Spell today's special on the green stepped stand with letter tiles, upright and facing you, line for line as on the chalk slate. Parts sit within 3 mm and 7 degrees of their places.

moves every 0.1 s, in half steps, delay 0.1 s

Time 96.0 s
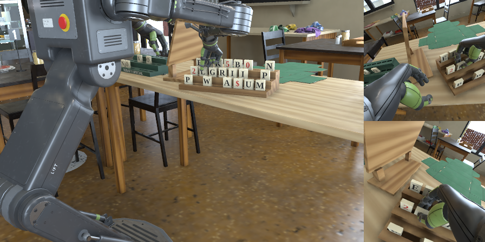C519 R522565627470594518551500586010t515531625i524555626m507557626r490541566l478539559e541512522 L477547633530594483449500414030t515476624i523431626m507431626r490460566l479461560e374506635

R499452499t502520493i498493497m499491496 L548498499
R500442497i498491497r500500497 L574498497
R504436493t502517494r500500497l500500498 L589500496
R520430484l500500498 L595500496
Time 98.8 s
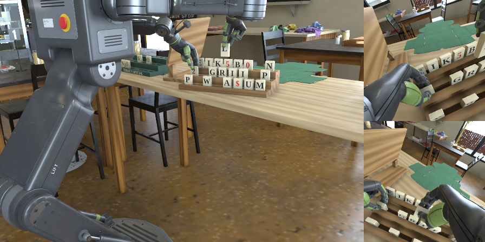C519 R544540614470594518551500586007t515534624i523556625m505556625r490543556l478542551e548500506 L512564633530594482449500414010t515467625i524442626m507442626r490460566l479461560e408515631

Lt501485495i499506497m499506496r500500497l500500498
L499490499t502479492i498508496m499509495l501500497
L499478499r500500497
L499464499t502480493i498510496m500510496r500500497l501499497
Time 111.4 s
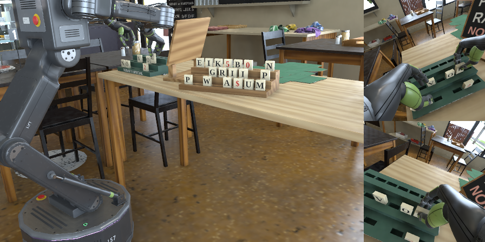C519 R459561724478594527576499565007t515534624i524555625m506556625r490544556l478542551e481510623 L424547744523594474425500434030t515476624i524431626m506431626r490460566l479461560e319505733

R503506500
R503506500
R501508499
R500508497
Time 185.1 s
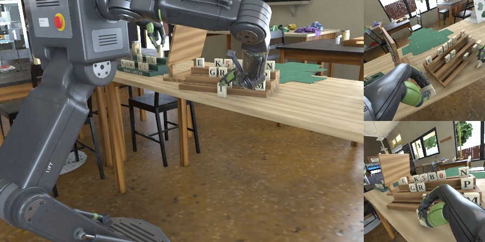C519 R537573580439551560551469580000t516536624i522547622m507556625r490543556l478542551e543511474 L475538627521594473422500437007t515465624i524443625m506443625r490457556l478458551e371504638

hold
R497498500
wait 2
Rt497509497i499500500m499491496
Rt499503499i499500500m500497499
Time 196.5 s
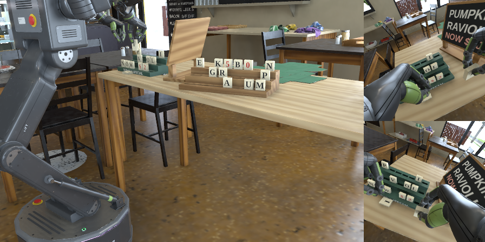C519 R441539687478594526577500564007t515534624i523555626m506557624r490543555l478542550e484472605 L419539714522594473423500436000t515459623i524450625m506450625r490459560l479459554e315505723

Rt501517495m500494498 Lm500501499
Li499502499
R505498506 L499504501501500501500t500499500i499500500m500499500r500500501
R520498522 L495514510504500504500t500509501i501490502m500490501r500500502l500500502
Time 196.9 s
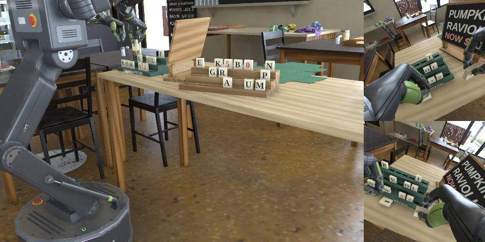C519 R441539687478594526577500564007t514535624i523555626m506558625r490543555l478542550e484472605 L419538714522594474423500436000t515459623i523451625m506450625r490459560l478460555e315505723

R535500538501502501500 L494528517508500506500t500520501i501480501m501478501r500500504l501502503
R549502553504502502500 L494540520511498509500t500523501i501475500m500476500l500502503
R557504561506502503500 L495548518514498512500i500481499l501501503
R560506562506502503500 L497552514514498512500m499492499r500500502l500500502
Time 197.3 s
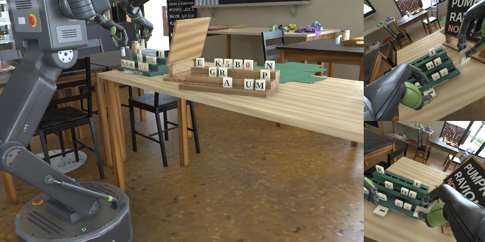C519 R450539697478593527577500563007t514535624i523555626m506558625r490543555l478542550e484474606 L418546718517597480424500435035t514478625i524429626m507428626r490459564l479461558e315506723

R559512560504504502500e495516521 L495554510514498512500m500497500
R556520560504504502500e490520531 L496554507515500510500
R549530553504502502500t503516494m499492496 L498556504515500510500r500501501
R537544537504502502500 L499556501514498512500t501500500
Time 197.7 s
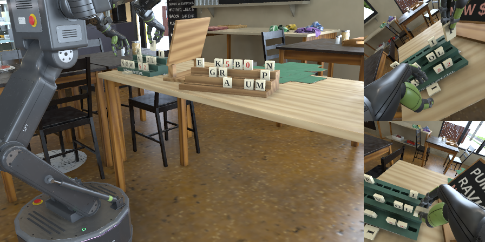C519 R463543711476592530579500562007t514535624i523555626m506558625r490543555l478542550e483478611 L417559721508599490424500435045t514483625i524423626m506423625r490459565l479461559e318510722

R523554522 L499552499512498510500
R510560507503502500500 L501544499511498509500
R501554499 L500538497508500506500e520512498
R497542497 L500534497506500503500
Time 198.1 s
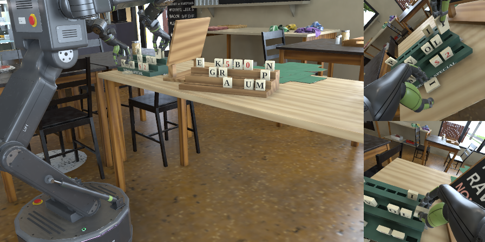C519 R467556715476592532579500561007t515534624i523555626m506557625r490543555l478542550e483486615 L417570722501600499425500434045t515483625i524423626m506423626r490460566l479461559e322515722

R499526499 L500526497
L499514496
hold
hold
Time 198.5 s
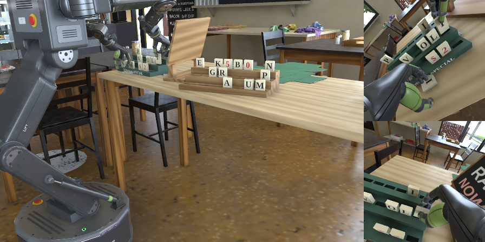C519 R467561716476592532579500561007t515534624i523555626m506557625r490543555l478542550e483491616 L417575722500600500425500434045t515483625i524423626m506423626r490460566l479461559e324517721

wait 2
Rm500494497
R499498496499502499500
R497500494497502497500
R496502496
R497502497
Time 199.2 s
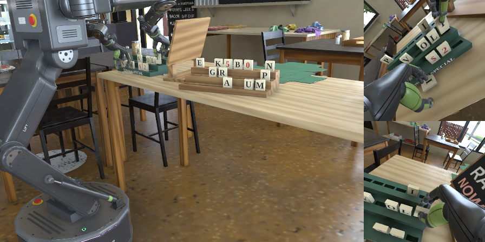C519 R467561715477592531580499560007t515534624i523555626m506558625r490543555l478542550e482490616 L417575722500600500425500434045t515483625i524423626m506423626r490460566l479461559e324517721

R501504499
R503506500
R503508500
R500510500
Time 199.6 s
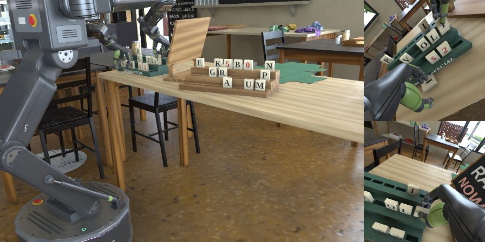C519 R467562715477592531580499560007t515534624i523555626m506558625r490543555l478542550e482491616 L417575722500600500425500434045t515483625i524423626m506423626r490460566l479461559e324517721

R499510499
R499508496
R499504496
hold
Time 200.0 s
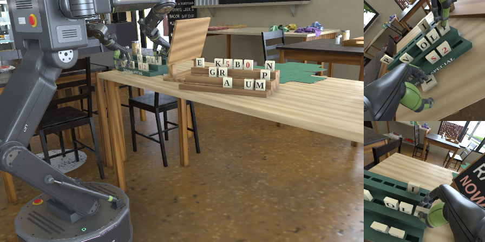C519 R467565715477592531580499560007t515534624i523555626m506558625r490543555l478542550e482493617 L417575722500600500425500434045t515483625i524423626m506423626r490460566l479461559e324517721

hold
R499498499t502513496i499492497m499495498 L497502500
R499500499t501505499i500497499m500498499 L496504501500498500500
R499496499t500499500i500501500m500501500 L497506500
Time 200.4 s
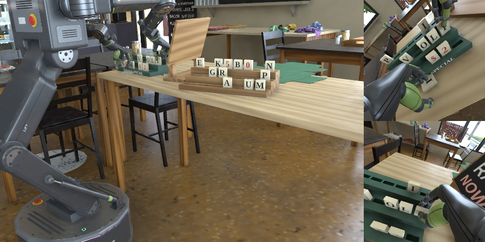C519 R467565715477592531580499560007t515534624i524555626m506558625r490543555l478542550e482493617 L416576722500600500425500434045t515483625i524423626m506423626r490460566l479461559e323517721

R500486497t500497500i500503500m500503500 L499506499
R500470497t500496500i500505500m500505500 L500506497
R499458499t500489500i500515500m500511500r500499502l500499501 L500506497
R496450498t500492500i499512500m500509500r500498506l501498505 L499506499
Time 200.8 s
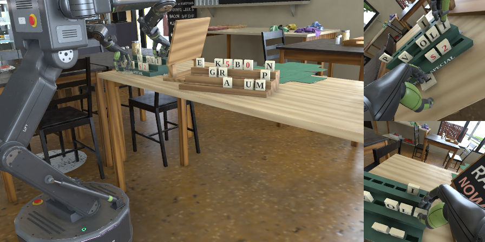C519 R467561715477592531580499560015t515531624i524560626m506562625r490543555l478542550e482491616 L416577722500600500426500433045t515483625i524423626m506423626r490460566l479461559e323518721

R493444498t500495500i499508499r500498504l500498504e497466500 L499504499
R487446498r500498507l501498506e494462503 L499502499
R485456498e496474501 L500500497
R490474498i501500500r500499505l501500504
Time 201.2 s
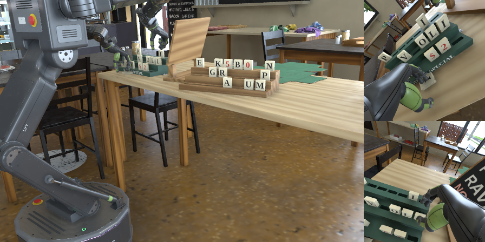C519 R465550715477592531580499560031t515524624i523570625m506570625r490541562l478539556e482484616 L416579722500600500426500433045t515483625i524423626m506423626r490460566l479461559e323519721

Rr500500502l500500502
Rr500500502
Rr500500501l500500501
hold
L499500499
hold
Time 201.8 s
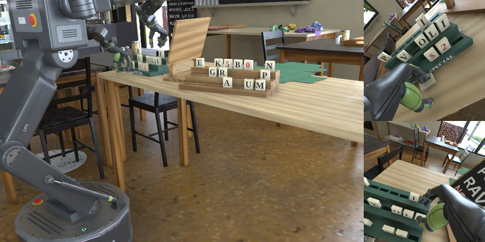C519 R464548715477592531580499560031t515524624i524570625m506570625r490540566l478539559e482483615 L416579722500600500426500433045t515483625i524423626m506423626r490460566l479461559e323519721

L499500499
L500500497
L499502496
L496502493
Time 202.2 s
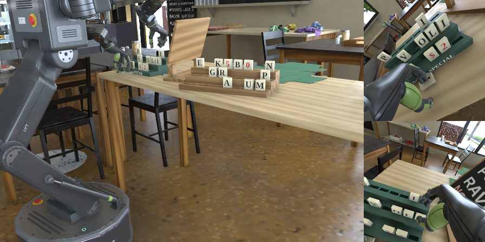C519 R464548715477592531580499560031t515524624i524570625m506570625r490540566l478539560e482483615 L416579722500600500426500433045t515483625i524423626m506423626r490460566l479461559e323519720

L490502490
L486502488
L485502487i499501500
L485502487
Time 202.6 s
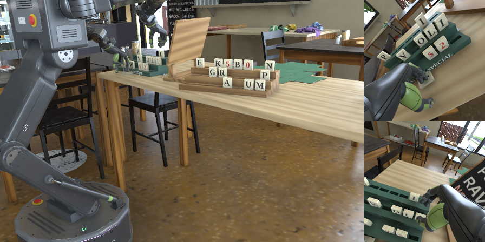C519 R464548715477592531580499560031t515524624i524570625m506570625r490540566l478539560e482483615 L415579721500600500426500433046t515483625i524422626m506423626r490460566l479461559e322519720

L484502485
L484502485i500502500
L486502488i500502499
L489500491
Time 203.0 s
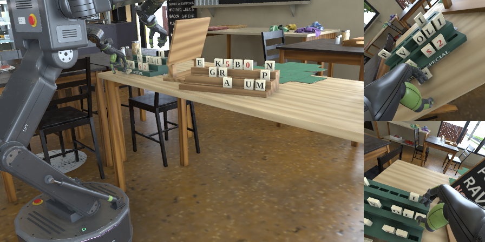C519 R464548715477592531580499560031t515524624i524570625m506570625r490540566l478539560e482483615 L412580718500600500426500433045t515483625i523423626m506423626r490460566l479461559e320520720

L492498491
L495500494
Li500499501
L499498496
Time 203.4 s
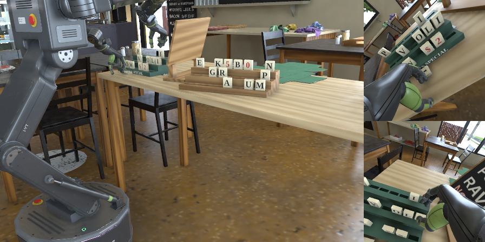C519 R464548715477592531580499560031t515524624i524570625m506570625r490540566l478539560e482483615 L410580717500600500426500433045t515483625i523424625m506423626r490460566l479461559e318520720

hold
hold
hold
L501494501499502499500
L503490503499506499500
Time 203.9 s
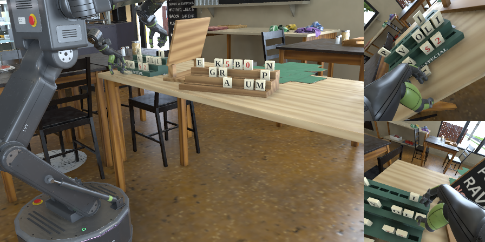C519 R464548715477592531580499560031t515524624i524570625m506570625r490540566l478539560e482483615 L410580716500600500426500433045t515483625i523423626m506423626r490460566l479461559e318520720

L506490503
L507492504
L508492506
L508494506
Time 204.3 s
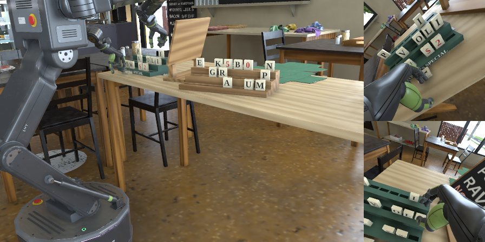C519 R464548715477592531580499560031t515524624i524570625m506570625r490540566l478539560e482483615 L411579717500600499424500435045t515483625i523423626m506423626r490460566l479461559e318519720

L508496506
L508498506
L508498506
L507498504
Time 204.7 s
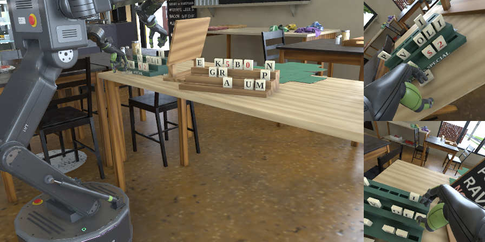C519 R464548715477592531580499560031t515524624i524570625m506570625r490540566l478539560e482483615 L413578719500600499424500435045t515483625i523423626m506423626r490460566l479461559e320519720

L507498504
L508500506
L508500506
L506500503
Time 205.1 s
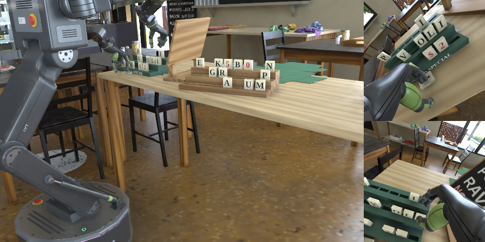C519 R464548715477592531580499560031t515524624i524570625m506570625r490540566l478539560e482483615 L415579721500600499424500435045t515483625i523423626m506423626r490460566l479461559e321519720

L503502503
L501504501
L500504500
L500504497
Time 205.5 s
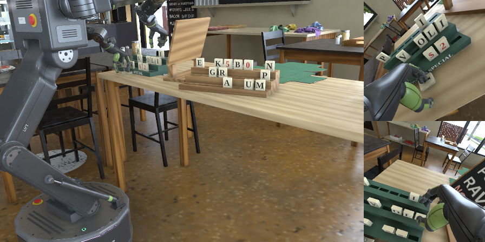C519 R464548715477592531580499560031t515524624i524570625m506570625r490540566l478539560e482483615 L416579722500600499424500435045t515483625i523423626m506423625r490460566l479461559e322520720

L499498499
hold
hold
L500498497
hold
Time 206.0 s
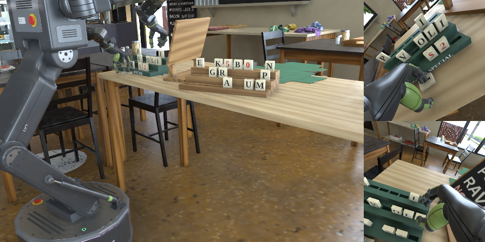C519 R464548715477592531580499560031t515524624i524570625m506570625r490540566l478539560e482483615 L416579722501600500424500435045t515483625i523423626m506423625r490460566l479461559e322520720

hold
hold
Li501500499
L499502499
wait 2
L497502497i499500501
L496502496
L493500493
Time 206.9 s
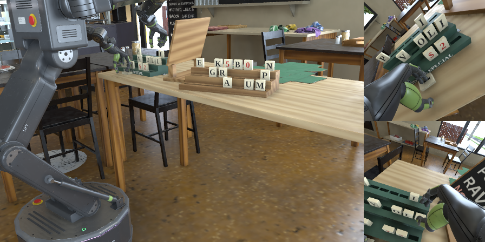C519 R464548715477592531580499560031t515524624i524570625m506570625r490540566l478539560e482483615 L416580722501600500424501435045t515483625i524423625m506423625r490460566l479461559e322520720

L490502490
L488502490
L488502490
L488502490
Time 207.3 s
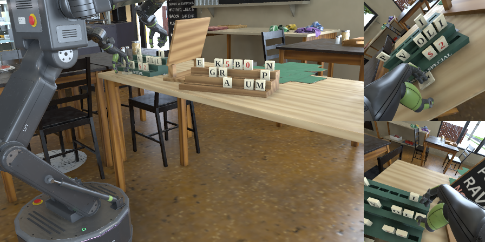C519 R464548715477592531580499560031t515524624i524570625m506570625r490540566l478539560e482483615 L414579721501600500424501435046t515483625i523422626m506423625r490460566l479461559e321520720

L488502487
L486502488i501502499m499500500
L486502488
L488502490
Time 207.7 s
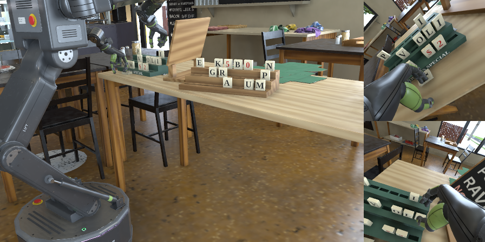C519 R464548715477592531580499560031t515524624i524570625m506570625r490540566l478539560e482483615 L412579719501600500424501435046t515483625i524423626m506423625r490460566l479461559e319520720

L490502490
L495500491i500499501m501500500
L495498494
L497498497
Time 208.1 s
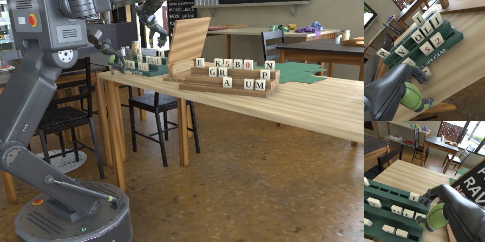C519 R464548715477592531580499560031t515524624i524570625m506570625r490540566l478539560e482483615 L410580717501600499424500435045t515483625i524424625m506423625r490460566l479461559e317521719

Li499500500
hold
hold
L500488497t500507500i500493500m500494500
L500478497500504500500t500509500i500490500m500491500
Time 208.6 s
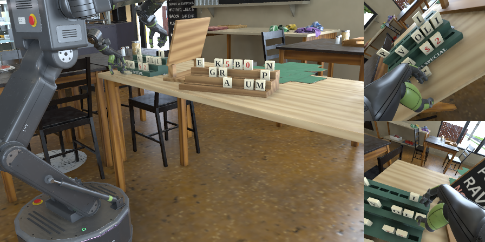C519 R464548715477592531580499560031t515524624i524570625m506570625r490540566l478539560e482483615 L410580717500600499424500435045t515483625i523423626m507423625r490460566l479461559e317521719

L499482499500518500500
L499492499500534500500
L499500499500556500500
L499500499499572501500
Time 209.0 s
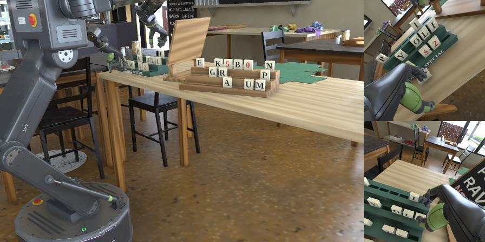C519 R464548715477592531580499560031t515524624i524570625m506570625r490540566l478539560e482483615 L410578717500600500416500446063t515492625i523414626m507414625r490460566l479461559e315518720

L499498499500572500500e497452511
L499496499500568500500
L499496499500566500500
L499498499499564499500
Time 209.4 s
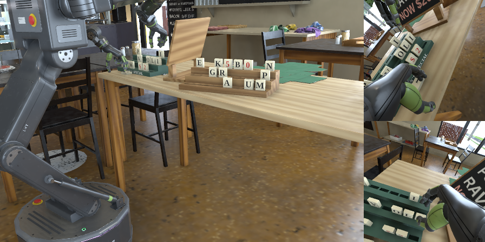C519 R464548716477592531580499560031t515524624i524570625m506570625r490540566l478539560e482482615 L410578717499600500400499495063t515492625i523414626m507414625r490460566l479461559e313509722

L499498499499566499500
L500496497499574499500
L502496493499578499500
L500496494500564500500
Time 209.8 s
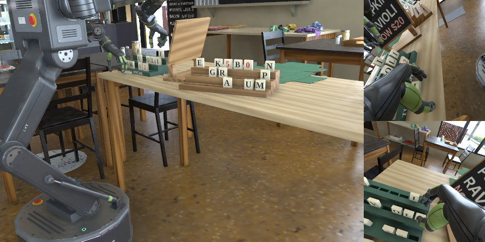C519 R464548715477592531580499560031t515524624i524570625m506570625r490540566l478539560e482483615 L410578717500600500410500545063t515492625i523414626m507414625r490460566l479461559e318510722

L503498497500546500500
L514498509500526500500
L526500519
L533500527
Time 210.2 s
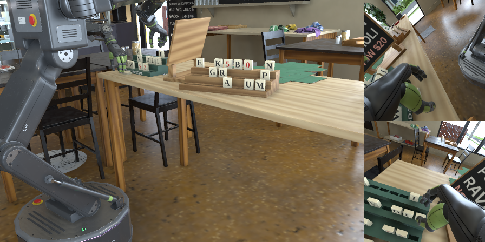C519 R464548715477592531580499560031t515524624i524570625m506570625r490540566l478539560e482482615 L411578718500600499432501573063t515492625i523414626m507414625r490460566l479461559e327513722

L537500528501500501500
L533500524
L525498518
L512498510
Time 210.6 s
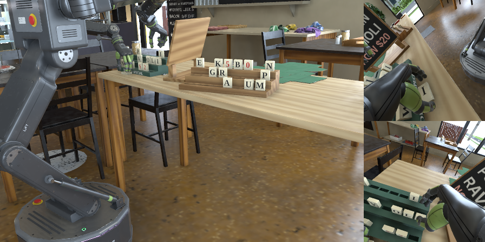C519 R464548716477592531580499560031t515524624i524570625m506570625r490540566l478539560e482482615 L419578724500600499433500574063t515492625i523414626m507414625r490460566l479461559e336514722

hold
hold
hold
L500500497
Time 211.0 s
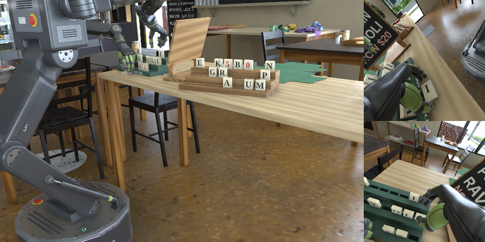C519 R464548715477592531580499560031t515524624i524570625m506570625r490540566l478539560e482482615 L420578725500600500433500574063t515492625i523414626m507414625r490460566l479461559e339514721

L501506499503498500500
L501510499
L500510497e507502499
L500508497e504498499
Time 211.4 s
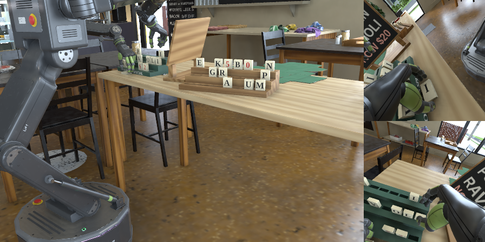C519 R464548715477592531580499560031t515524624i524570625m506570625r490540566l478539560e482482615 L421580726500600501432499573063t515492625i523414626m507414625r490460566l479461559e339515721

L500506497
L499506499
L499506499
L500504497
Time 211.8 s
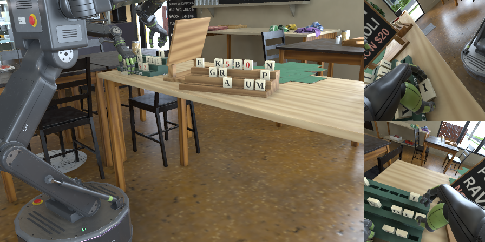C519 R464548715477592531580499560031t515524624i524570625m506570625r490540566l478539560e482483615 L421582726500600501432499573063t515492625i523414626m507414625r490460566l479461559e339515721

L499506496
L497508497
L499498499
Lm500498501
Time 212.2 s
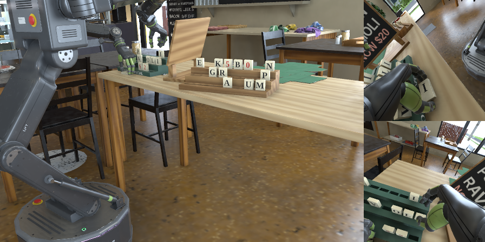C519 R464548715477592531580499560031t515524624i524570625m506570625r490540566l478539560e482482615 L421583725501600500432500573063t515492625i523414626m506415625r490460566l479461559e339516721

hold
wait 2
Lm499498500
Lt500496500i500504500m500505500
hold
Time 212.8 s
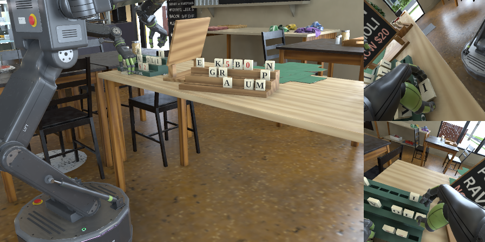C519 R464548715477592531580499560031t515524624i524570625m506570625r490540566l478539560e482483615 L421582726500600501432500573063t515492625i523414626m506414625r490460566l479461559e339516721

L499498499t500496500
Lt500496500i500504500m500505500
Lt500496500i500504500m500505500
Lt500496500i500504500m500505500
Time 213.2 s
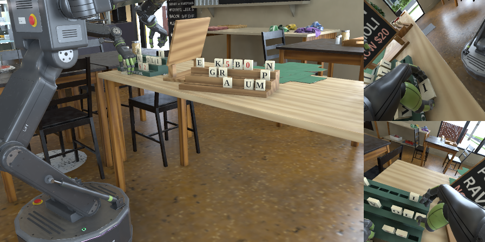C519 R464548715477592531580499560031t515524624i524570625m506570625r490540566l478539560e482483615 L421582726500600501432499573053t515488625i523419626m506420625r490460566l479461559e339516721

Lt500501500i500505500m500500499
Li500502500
Lt500493499i500502499m500503499r500500499
Lt501484498i500505499m500507499r500500497l500499498
Lt501479497i499508499m500510499l501500497
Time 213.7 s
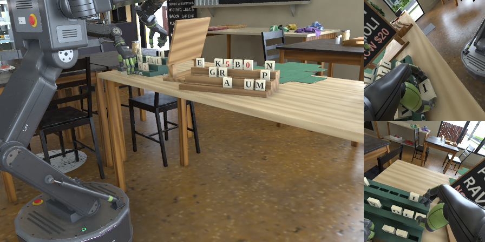C519 R464548715477592531580499560031t515524624i524570625m506570625r490540566l478539560e482483615 L421582726500600501432499573051t515487624i523421625m506421625r490460566l479461559e339516721

Lt501481497i499509499r500500497l501499497
L497496494500496500500t501481497i499510499m499511498r500500497l501499497
L493496493500492500500r500500497
L488496490500486500500r500500497l500500498
